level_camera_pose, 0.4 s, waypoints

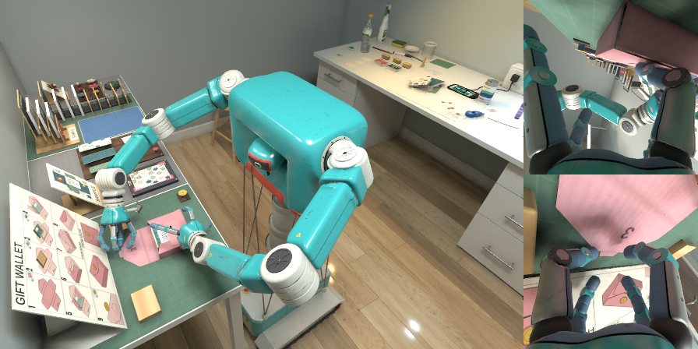R -452 852 631, 8 79 -61, 21 -61 -76, 45, tips 0 -29 123, 30 0 123, 0 29 123, -29 0 123. L -253 807 683, -54 36 76, -20 82 -53, 79, tips 0 45 123, 92 0 112, 0 -47 123, -96 0 109. Base. Camera 881, 0 66 75, 100 0 0
R387713408508579439521439424045t500500500i500500500m500500500r500500500 L437702421446536576480582447079t500500500i500500500m500500500r500500500 B500500500

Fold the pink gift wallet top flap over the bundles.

R389711408509579440520439423045t500499501 L437702421446536576480582447087t500509501i503500497
